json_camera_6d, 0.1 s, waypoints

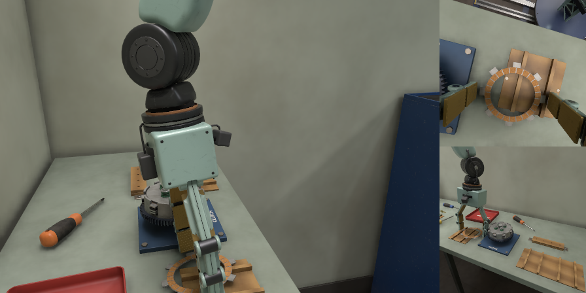R -35 196 578, 13 96 26, 33 21 -92, 138. Base. Camera 395, 0 -95 -32
{"arm": {"position": [-0.035, 0.196, 0.578], "rotation": [0.934, -0.211, 0.288, 0.331, 0.208, -0.921], "gripper": 0.138}, "base": [0.000, 0.000, 0.000]}

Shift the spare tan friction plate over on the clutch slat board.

{"arm": {"position": [-0.034, 0.196, 0.577], "rotation": [0.935, -0.206, 0.289, 0.331, 0.212, -0.919], "gripper": 0.138}, "base": [0.000, 0.000, 0.000]}
